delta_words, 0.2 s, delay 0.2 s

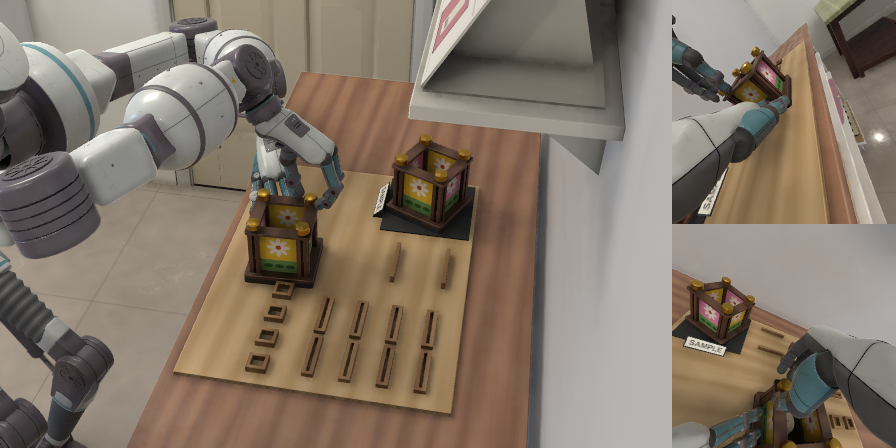R -43 974 1313, 3 100 1, 88 -2 -47, 31, tips 22 33 153, 33 85 155, 9 83 154. L -102 1111 1450, 18 98 -3, -19 7 98, 36, tips 76 -127 92, 38 -177 120, 6 -189 126. Base. Camera 1114, 0 62 78, 100 0 0

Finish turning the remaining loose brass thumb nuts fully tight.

R right 1 down 1 near 1 ccw 3 close 2t499500500i500498500m500500500 L left 1 down 8 away 2 tipaway 4 cw 1 tipleft 1 close 15t497499500i503505506m503508508
